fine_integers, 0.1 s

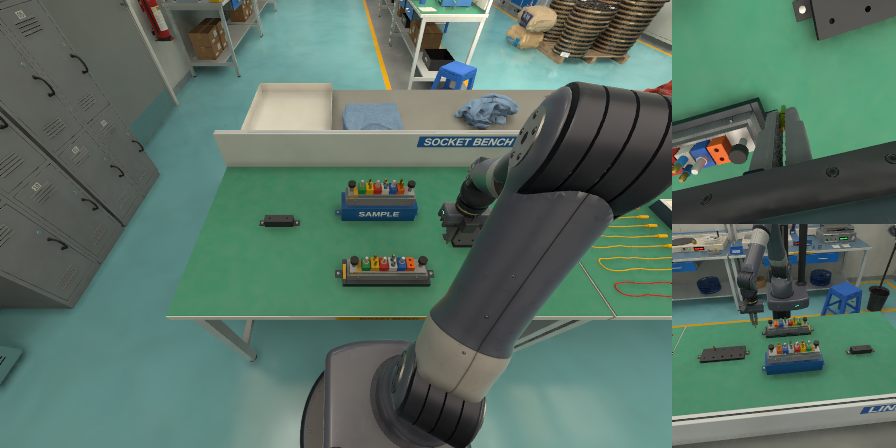R 434 -172 128, 0 0 -100, 0 -100 0, 6. Base. Head 0 52. Camera 17 153 713, 62 0 -78, 0 -100 0
43422,-17163,12752,31394,-13,-20,635,0,0,0,11,9002

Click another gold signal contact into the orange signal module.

41512,-12172,13874,31455,-6,-58,35,15,1,1,15,8996
